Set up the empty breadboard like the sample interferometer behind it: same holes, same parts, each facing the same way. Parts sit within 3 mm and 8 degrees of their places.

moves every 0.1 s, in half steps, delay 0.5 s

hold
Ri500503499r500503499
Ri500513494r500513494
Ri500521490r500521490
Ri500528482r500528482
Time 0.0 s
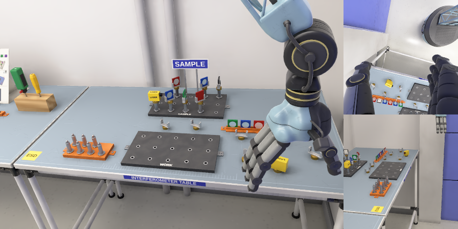C531 R551621375500600500400500499152t500408676i530590678m500590678r470590678e475465392

Ri500521485r500521485
Ri500512490r500512490
hold
Ri500508494r500508494
Ri500507494r500507494
R495494503500498500500t500504500m500497500
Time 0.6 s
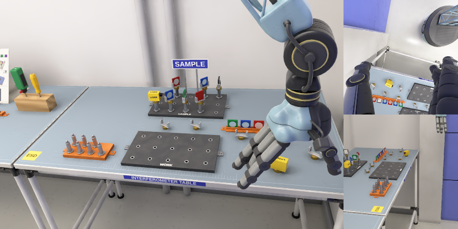C531 R551621375500600500400500499152t500407676i530615665m500590678r470615665e475465392

R486488509500494500500t500507500m500493500
R471488520500484500500t500510500m500490500
R455494532500474500500t500511500m500489500
R443504540499464501500t500510499m500490499
R439510545499460501500t500508499m500489499
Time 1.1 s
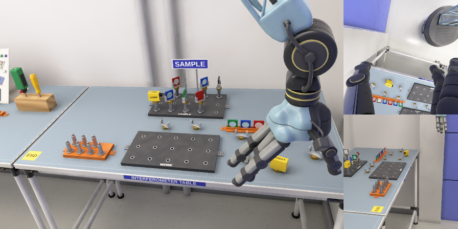C531 R551621375500600500400500499152t500407676i530623658m500590678r470623658e475465392

R439514545499460501500t500507499m500489499
R436516545500460500500t500506500m500489500
R437514543500460500500t500507500m500489500
R439514545500460503500t500507500m500489500
R437514546500462503500t500508500m500489500
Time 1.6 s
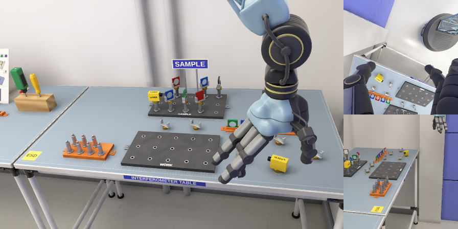C531 R540620383500600500403500475127t500423676i530625657m500573678r470625657e470459394

R437516546499462501500t500509500m500488500
R436514545499460501500t500509500m500488500
R439514545500460500500t500509500m500488500e486490509
R439514545500460500500t500509500m500488500e488492508
R439516545499460501500t500509500m500488500
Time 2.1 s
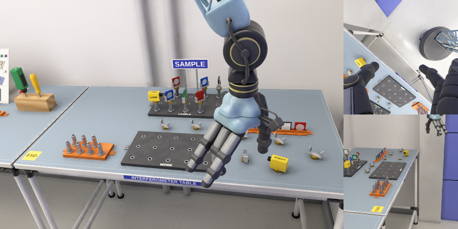C531 R526623393499600499416499445104t500431676i530625657m500558678r470625657e466456397

R436516545499460501500t500509500m500488500
R437514546499460501500t500509500m500489500
R436514545500460500500t500511500m500495500
R439514545500460500500t500512500m500496500
R436516545499460501500t500512500
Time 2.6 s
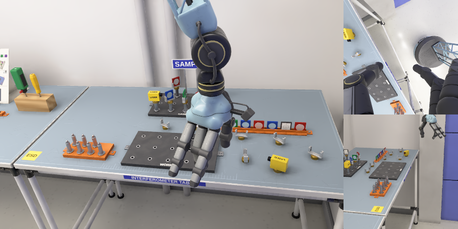C531 R510627404500600498440498420075t500442676i530625657m500541678r470625657e462453400

R439514545499462501500t500512500
R437516546500462500500t500512500
R437516543500460500500t500506499i500498501m500489498r500498501
R437516543500460500500t500501500i500499500m500500501r500499500
R437514546499460501500t500502500i500500499m500501501r500500499
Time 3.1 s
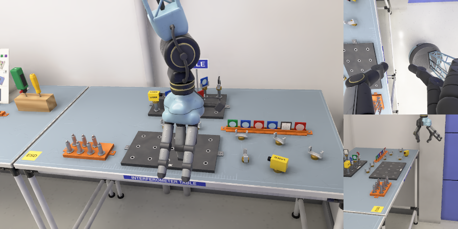C531 R492631416500600497475497403048t500458676i530625657m500529678r470625657e455453408

R437514546499460501500t500502500m500505501
R439514545500460500500t500503500
R437514543500460500500i500501500r500501500
R437514543500460500500i500500501r500500501
R437514546500460500500i500500501r500500501
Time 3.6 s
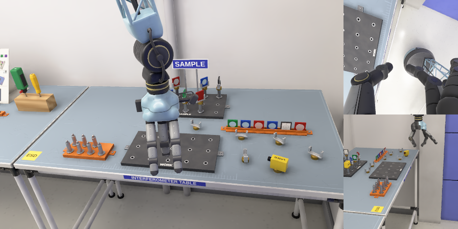C531 R478635426501600497507497400035t500467676i530623658m500525678r470623658e450454414

R439516545499462499500
R439516545499462499500
R436516545500460500500
R439514545500460500500
R440514543500460500500i500501499r500501499
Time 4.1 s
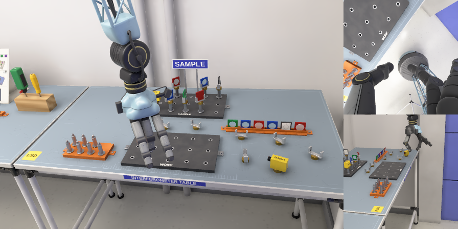C531 R461639439502600497544496410036t500469676i530625657m500528678r470625657e438457425

R437514546500460500500
R436516545500460500500
R436514545500460500500
R437514543499460499500i500502498r500502498
R439514545500460497500
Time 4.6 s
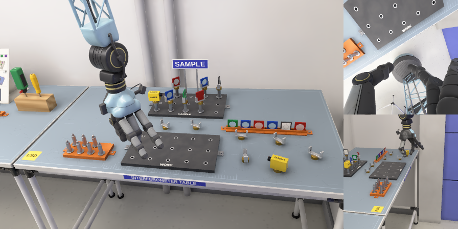C531 R445643450504600497572495431036t500469676i530624658m500528678r470624658e425461434

R439516545501460499500
R439516545500460500500
R440514543500460500500e457516518
R439514545500460500500e456516517
R436514545501462499500e456518517
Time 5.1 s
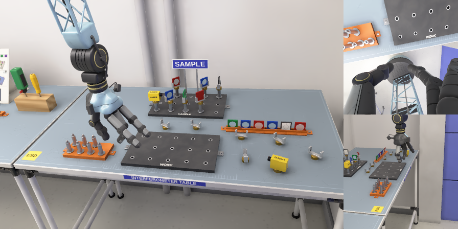C531 R431646460505600497590494458036t500469676i530623658m500528678r470623658e414464440

R437516543501462499500e453518517
R437514546500460500500e454518515
R439516545500460500500e455520514
R439514545500460500500e457520512
R439516542501460499500e460522512
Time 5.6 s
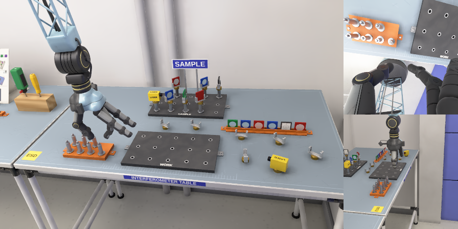C531 R415650471506600499599494492036t500469676i530623659m500528678r470623659e401468445

R440516543501460499500e464522511
R447520538500464500500e468526512
R456524531500472500500e474530511
R470524522501482501500
R485522511501490501500
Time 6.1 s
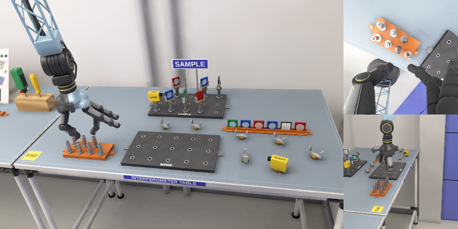C531 R400654482506600501596493527036t500469676i530623659m500528678r470623659e390474449

R497512503
hold
hold
R501502499i500502498r500502498
R500518497t500504500m500496500
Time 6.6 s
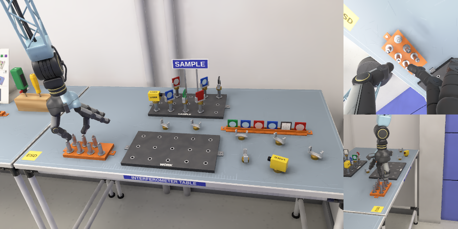C531 R388660490506600503586493550036t500469676i530623659m500528678r470623659e383480452

R498534496t500505500m500495500
R496544496t500505500m500495500
R497542497501500499500t500505500m500495500
R500534497t500505500m500495500
R500520500t500505500m500495500
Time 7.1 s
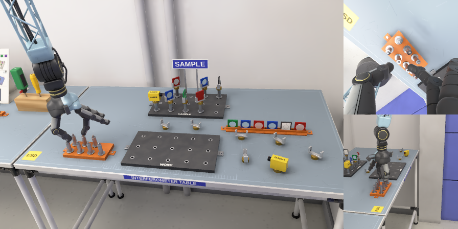C531 R388662490506600503586493551035t500470676i530622659m500528678r470622659e383483453

R500510500t500505500m500495500
R499506499t500505500m500495500
R500504500t500505500m500495500
R500502500t500499500m500495500
R500502500t500503499i500502498m500495498r500502498
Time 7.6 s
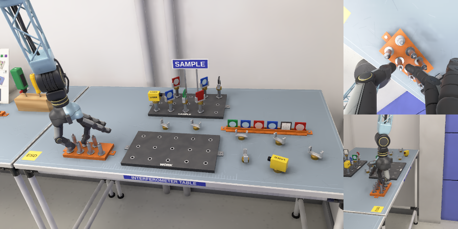C531 R388671489506600504586493551020t500477676i530622659m500520678r470622659e381491455

Rt500507497i500499501m500488495r500499501
Rt500513495i500495504m500481491r500495504
R500496500t500513495i500492506m500481491r500492506
R500486500t500513495i500491507m500480491r500491507
R501470499t500513495i500492506r500492506
R501450499500498500500i500492505r500492505
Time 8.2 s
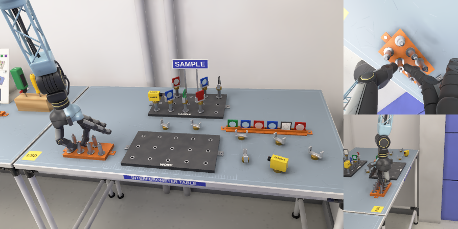C531 R388672489506600504586493551012t500480676i530622660m500516678r470622660e380492455

R504432498500494500500
R510424498500488500500i500496503r500496503
R520424496500484500500i500494504r500494504
R531436493499484501500
R542448489497486500500i500501499r500501499
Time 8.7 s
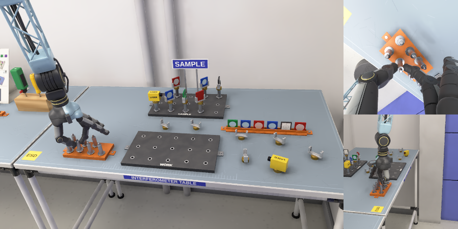C531 R388668489506600504586492551010t500481675i530611668m500515678r470611668e380489454

R554466484497486500500
R561478482500486500500
R574494480500484500500
R582508477500482500500
R592524475499480501500
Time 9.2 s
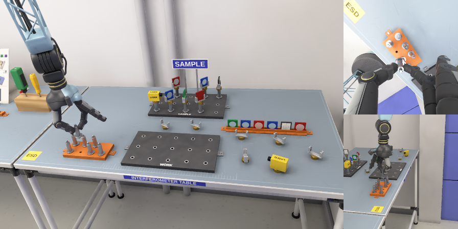C531 R392651488506600505580492560010t500482675i530600675m500515678r470600675e385473449

R598532475499478501500
R603538472500476500500e601534483
R599540470500476500500e598538480
R591538474500480500500e588538479
R580534480500482500500e577536480
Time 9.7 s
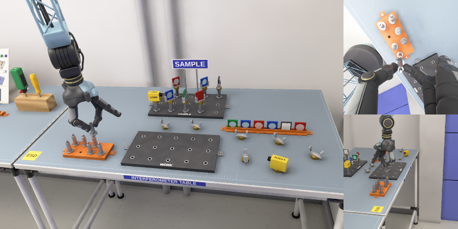C531 R410649483505600505570492571010t500482675i530603674m500515678r470603674e400469446

R560534484500486500500e556534486
R540532488501490499500e541532491
R521526492e517526499
R508518497e506518503
R501510501500500500500e500510503
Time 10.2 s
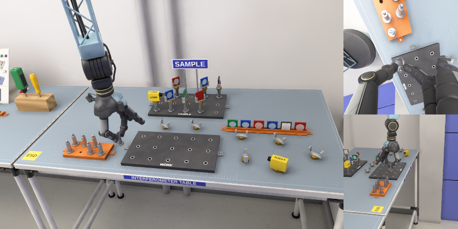C531 R434658477504600505555493583010t500482675i530603674m500515678r470603674e425477441

Re499502501
hold
hold
R497506497
R497514497501500499500
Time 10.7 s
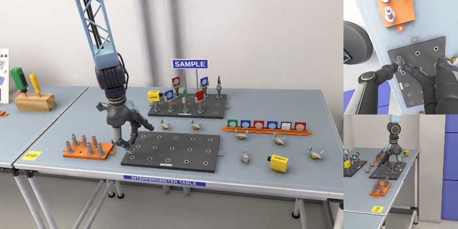C531 R442665475504600506550493586010t500482675i530603674m500515678r470603674e434485439

R497520497
R499520499
R499516499
R500510500
R500506500
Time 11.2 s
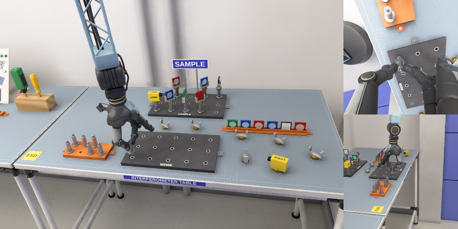C531 R442666475504600506550493586010t500482675i530603674m500515678r470603674e434485440

R500506500
R500504500
hold
hold
R500502500t500510496i500504498m500485494r500504498
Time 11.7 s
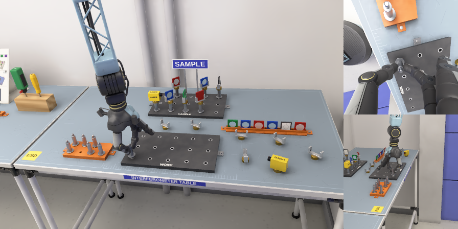C531 R441670475504600506550492586010t500482675i530603674m500515678r470603674e432489442

R500506500t500503499i500501499m500495498r500501499
R500506500t500499500i500499500m500501500r500499500
R500504500i500499501r500499501
Rt500499500
Rt500499500m500500499
R500496500t500497500i500501499m500503500r500501499
